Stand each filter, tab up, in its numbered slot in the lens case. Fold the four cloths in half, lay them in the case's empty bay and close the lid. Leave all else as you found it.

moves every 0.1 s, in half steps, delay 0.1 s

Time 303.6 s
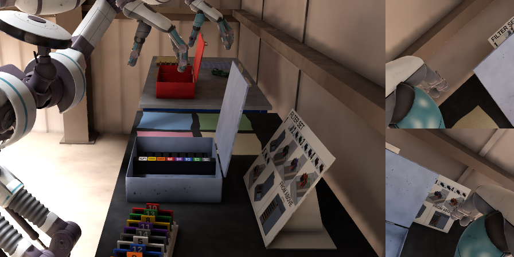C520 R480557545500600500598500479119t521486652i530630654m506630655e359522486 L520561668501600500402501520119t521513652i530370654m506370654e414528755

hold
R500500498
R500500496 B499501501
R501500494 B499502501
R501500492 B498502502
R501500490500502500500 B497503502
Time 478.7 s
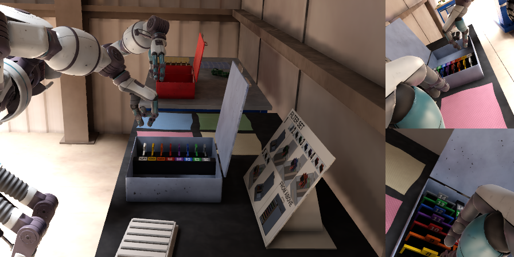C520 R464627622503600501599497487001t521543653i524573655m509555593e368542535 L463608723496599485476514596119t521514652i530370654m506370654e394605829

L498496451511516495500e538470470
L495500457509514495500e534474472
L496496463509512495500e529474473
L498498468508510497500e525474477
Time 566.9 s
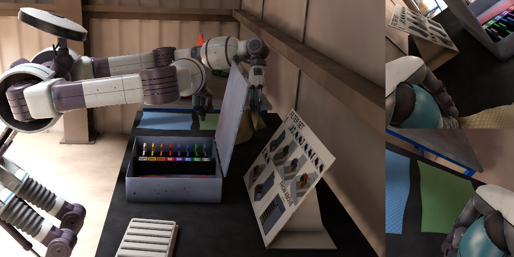C520 R518649710511599498546497589000t530554600i526560654m508555593e479580576 L568627689501600500497500600000t521449651i529431654m506433652e471595757

R471486486496486485500e490476483 L462472501
R468490484496484485500 L462474501
R468486482496484485500 L462476501e477488538
R468488482496484485500 L462476499
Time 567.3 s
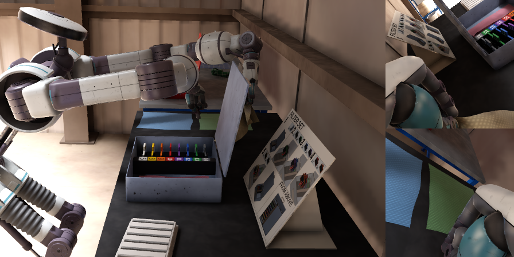C520 R512646707523597497535495593000t530554600i526560654m508555593e476576572 L560622689501600500497500600000t521449651i529431654m506433652e467593765

R470488480496486485500 L462472499
R472490480496486485500 L464470500
R474488483496486485500 L466468500
R478490483494486485500 L470470500
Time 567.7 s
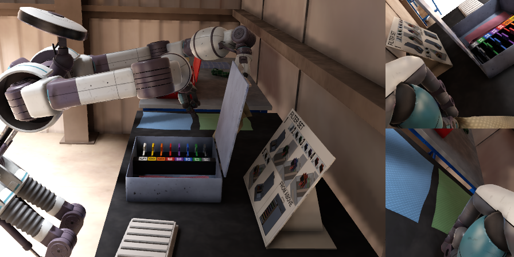C520 R507644703533595497526494596000t530554600i526560654m508555593e475574568 L553616689501600500497500600000t521449651i529431654m506433652e465591769

R480492483494484485500 L474470501
R480492483495486487500e488484480 L476470501e488484515
R482490480497488490500 L478470499e488482513
R483490476497488490500 L480468500e489482511
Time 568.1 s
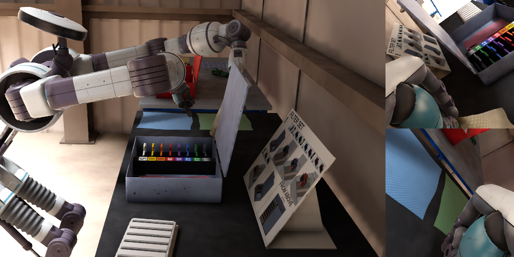C520 R503642700543590498514496599000t530554600i526560654m508555593e472571563 L547609689501600500497500600000t521449651i529431654m506433652e462588774

R483490474495488489500 L480470500
R487490474495490487500 L482468500
R487492474497490488500 L482468500
R491492473497488490500 L484466500
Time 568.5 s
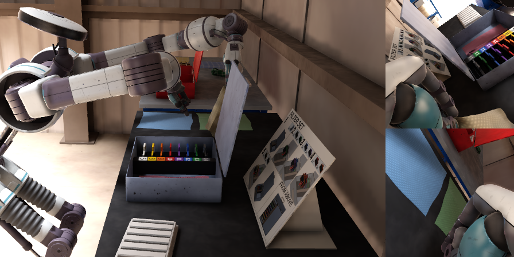C520 R500639694552586499506497600000t530554600i526560654m508555593e469569557 L543602689500600500497500600000t521449651i529431654m506433652e460585775

R493490471497488490500 L484466498
R493492475497490490500 L486468498
R496494481497492492500 L486472498
R497496488497494496500 L490480501
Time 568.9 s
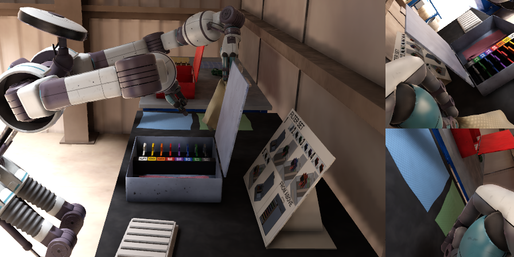C520 R499637689558582502498499600000t530554600i526560654m508555593e465569551 L539596689500600500497500600000t521449651i529431654m506433652e459582776

Re494490497
hold
R502502502500500500500
R502502500
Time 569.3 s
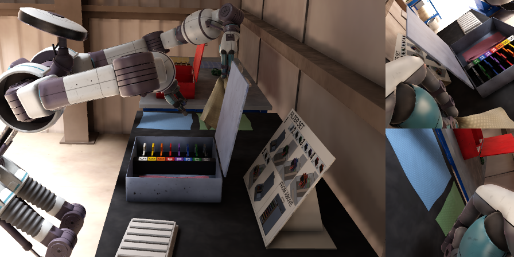C520 R499637689558581502497500600000t530554600i526560654m508555593e465568550 L539595689500600500497500600000t521449651i529431654m506433652e459582776

hold
hold
hold
hold
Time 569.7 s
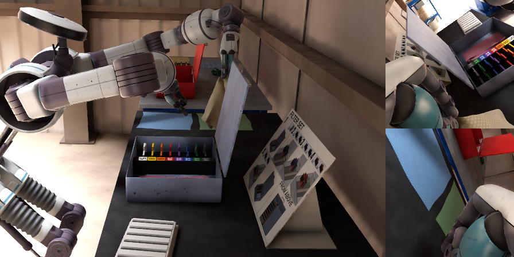C520 R499637688558581502497500600000t530554600i526560654m508555593e465568550 L539595689500600500497500600000t521449651i529431654m506433652e459582776

Ri500501500
Rt499500512i499509502m500500507
Rt496486540i498533505m499509531
Rt493454553i502558502m498540554
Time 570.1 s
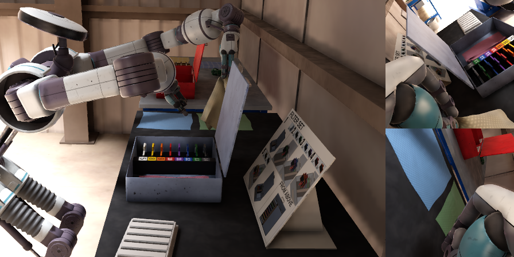C520 R499637688558581502497500600000t529553616i525569656m508555606e465568550 L539595689500600500497500600000t521449651i529431654m506433652e459582776

Rt492440537i504555499m498567549
Rt496451512i502535496
Rt499475499i503515497m500531505
Rt500488498i502510497m500516500
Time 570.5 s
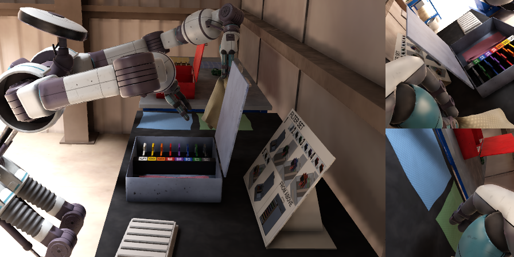C520 R499637688558581502497500600109t522492653i528621656m506621655e465568550 L539595689500600500497500600000t521449651i529431654m506433652e459582776

hold
Ri501506498
hold
hold
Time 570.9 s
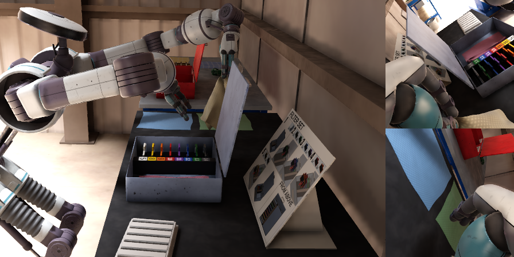C520 R499637688558581502497500600119t521487652i530626655m506630655e465568550 L539595689500600500497500600000t521449651i529431654m506433652e459582776

hold
hold
hold
hold
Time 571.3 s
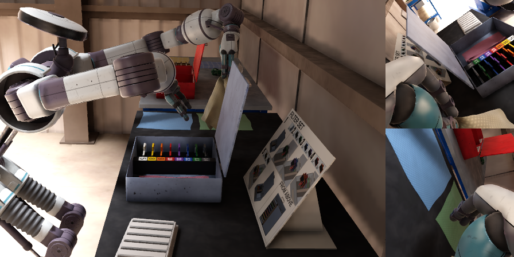C520 R499637688558581502497500600119t521487652i530626655m506630655e465568550 L539595689500600500497500600000t521449651i529431654m506433652e459582776

hold
hold
R506496497501500494500
R515492496502500486500
R523488493500500482500
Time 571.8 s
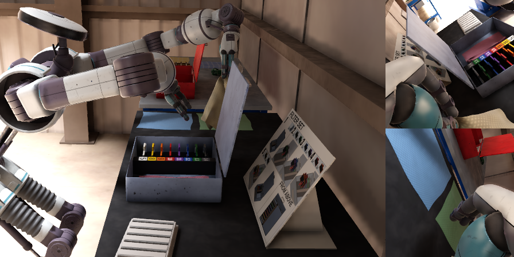C520 R500637688561579502497500600119t521487652i530626655m506630655e465569549 L539595689500600500497500600000t521449651i529431654m506433652e459582776

R529488491501500478500
R531488492501500476500
R531488492501500476500e499514488
R531488492501500476500e499514488
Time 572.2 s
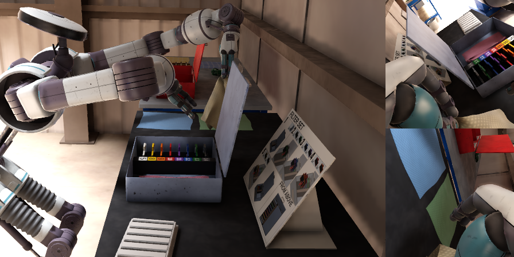C520 R507634686572569502497500600119t521487652i530626655m506630655e464571547 L539595689500600500497500600000t521449651i529431654m506433652e459582776

R531492492503500476500e500520486
R529500493502500482500e501522488
R527504495499500490500e503518494 Le498494502
R524508499e504512498
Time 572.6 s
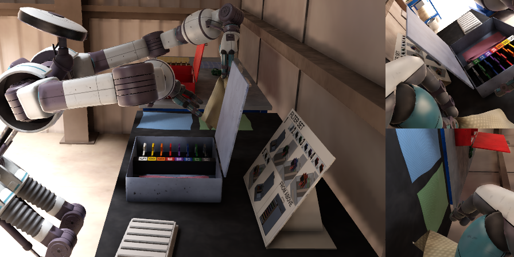C520 R513632684581558503497500600119t521487652i530626655m506630655e465575546 L539595689500600500497500600000t521449651i529431654m506433652e459581776

R522508501500500498500e504512500
R522512501e504512500
R520514500e504508502
R520516500
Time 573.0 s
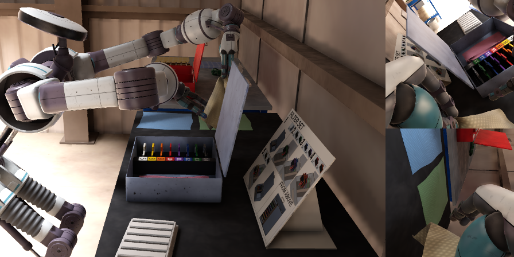C520 R518634684582557502497500600119t521487652i530626655m506630655e465577546 L539595689500600500497500600000t521449651i529431654m506433652e459581776

R520514500
R520514502
R518510502
R512506501
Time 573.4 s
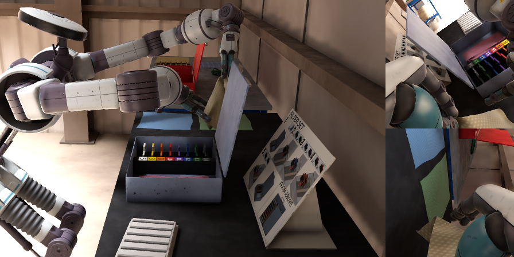C520 R522638685582557502497500600119t521487652i530626655m506630655e467579547 L539595689500600500497500600000t521449651i529431654m506433652e459581776

R504502498
hold
hold
hold
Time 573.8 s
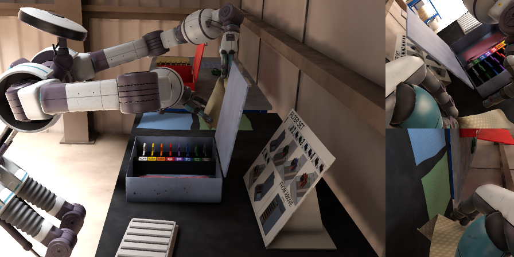C520 R523638684582557503497500600119t521487652i530626655m506630655e467580547 L539595689500600500497500600000t521449651i529431654m506433652e459581776

hold
hold
Rt500505502i500501500m500499500
Rt500506501i500498500m500496499
Rt500504501i500497500m500495499
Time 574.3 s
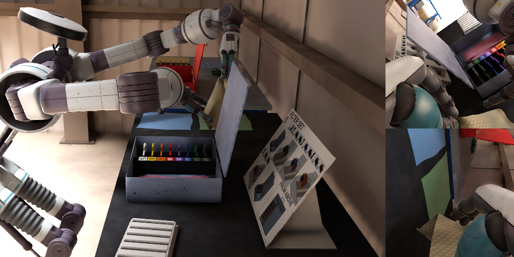C520 R523638684582557503497500600117t522490653i530626655m506629655e467580547 L539595689500600500497500600000t521449651i529431654m506433652e459581776

Rt500503501i500497500m500496500
Rt500502501m500499500
Rt500498500m500499501
Rt500499500
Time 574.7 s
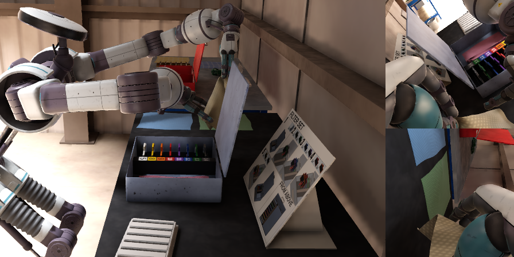C520 R523638684582557503497500600111t522493654i530623655m506625654e467580547 L539595689500600500497500600000t521449651i529431654m506433652e459581776

Rt500504501i500496501m500497500
Rt500511503i500492502m500496500
Rt500514503i500491502m500495500
Rt500496499i500504499m500500499
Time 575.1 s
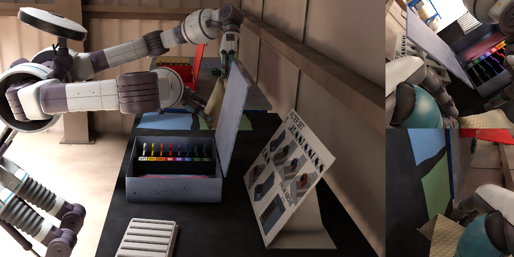C520 R523638684582557503497500600097t522501656i530616657m506621655e467580547 L539595689500600500497500600000t521449651i529431654m506433652e459581776

Rt500494498i500503498m500498500
Rt500493497m500498500
Rt500499498i500499499
Rt500500499i500501500m499500500
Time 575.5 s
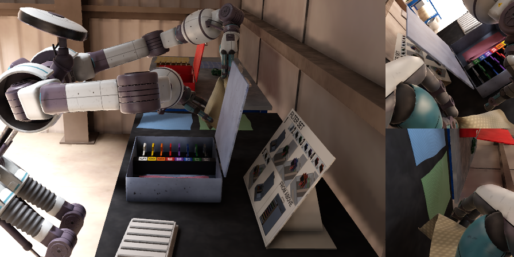C520 R523638684582557503497500600102t522496653i530618655m506619655e467580547 L539595689500600500497500600000t521449651i529431654m506433652e459581776

Rt500505501i500496501m500497500
Rt500502500i500499500m500499500
Rt500504500i500496500m500496500
Rt499503500m500496500
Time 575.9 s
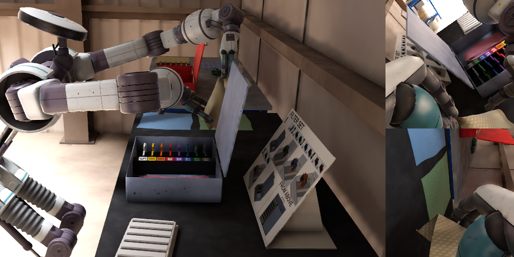C520 R523638684582557503497500600098t522499653i530616655m506617655e467580547 L539595689500600500497500600000t521449651i529431654m506433652e459581776

Rt499502500i500499500m500499500
Rt500509501i500495501m500497500
Rt500501500i500499500m500499500
Rt500503500i500499500m500498500
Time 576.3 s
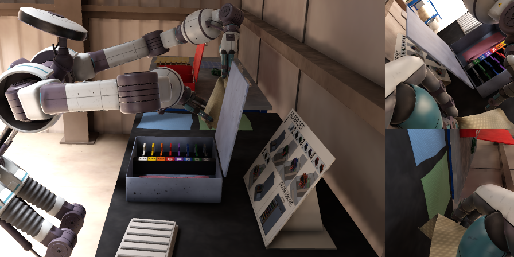C520 R523638684582557503497500600087t522505654i530612655m506613655e467580547 L539595689500600500497500600000t521449651i529431654m506433652e459581776

Rt500496499i500503499m500500499
Rt500499500i500501500m500499500
Rt500509500i500494500m500496500
Rt500502500i500498500m500498501
Rt500501500i500497500m500497500
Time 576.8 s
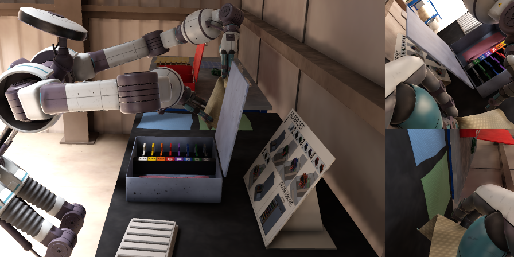C520 R523638684582557503497500600086t521505654i530612655m506612654e467580547 L539595689500600500497500600000t521449651i529431654m506433652e459581776

Rt500507500i500496500m500496500
Rt500498500i500501500m500500499
Rt500501500i500499500m500498500
Ri500501500m500499500
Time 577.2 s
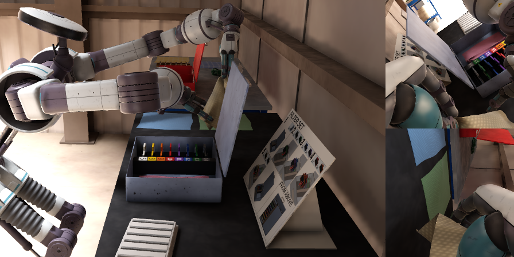C520 R523638684582557503497500600080t521508654i530609655m506609654e467580547 L539595689500600500497500600000t521449651i529431654m506433652e459581776

Rt501513499i500491500m500495500
Rt501525497i500484499m500492499
Rt502532495i500479498m500488498
Rt501525495i500482497m500486498
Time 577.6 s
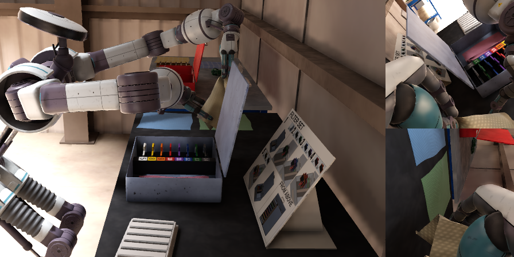C520 R523638684582557503497500600044t523532651i530593654m506599653e467580547 L539595689500600500497500600000t521449651i529431654m506433652e459581776

Rt501512498i500489498m500489499
Rt500500501i500497500m500495501
Rt499487504i500507502m500502502
Rt498478504i500513502m500507502
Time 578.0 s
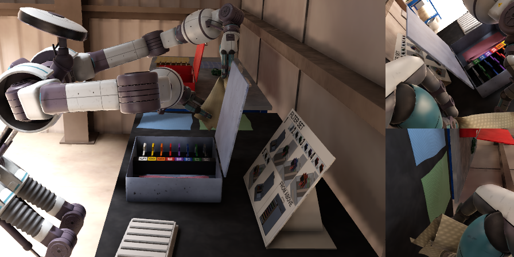C520 R523638684582557503497500600028t523539651i530585653m506590654e467580547 L539595689500600500497500600000t521449651i529431654m506433652e459581776

Rt498479503i500512502m500507501
Rt499487501i500507501
hold
hold
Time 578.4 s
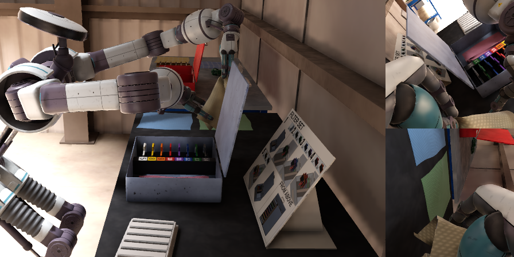C520 R523638684582557503497500600057t521519653i530597655m506597654e467580547 L539595689500600500497500600000t521449651i529431654m506433652e459581776

hold
hold
Rt500502500i500498500m500499500
Rt500504500i500496500m500496500
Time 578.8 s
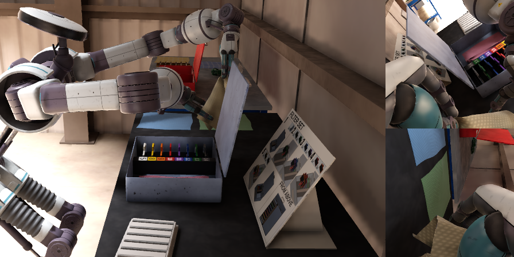C520 R523638684582557503497500600057t521519653i530597655m506597654e467580547 L539595689500600500497500600000t521449651i529431654m506433652e459581776

Rt501507499i500495499m500498499
Rt501514498i500491498m500496499
Rt501517497i500490498m500495499
Rt500510499i500494500
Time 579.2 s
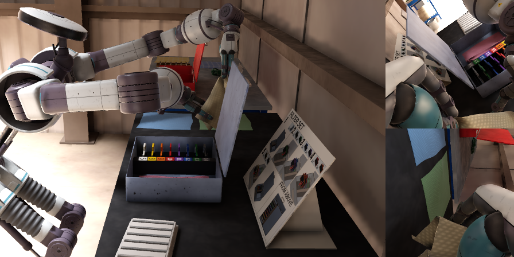C520 R523638684582557503497500600036t522533652i530587653m506592654e467580547 L539595689500600500497500600000t521449651i529431654m506433652e459581776

Rt500502500m500497500
Rt500497501
Rt499496501m500498501
hold
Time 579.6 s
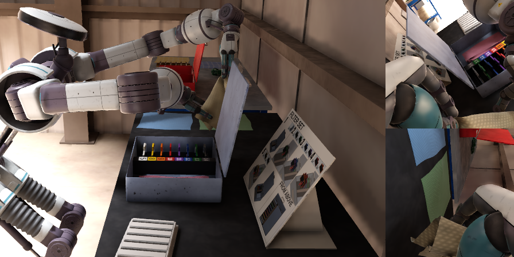C520 R523638684582557503497500600032t522534652i530585654m506589654e467580547 L539595689500600500497500600000t521449651i529431654m506433652e459581776

Rt500498501
Rt500498501i500501500
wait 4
R494498501
R486498502
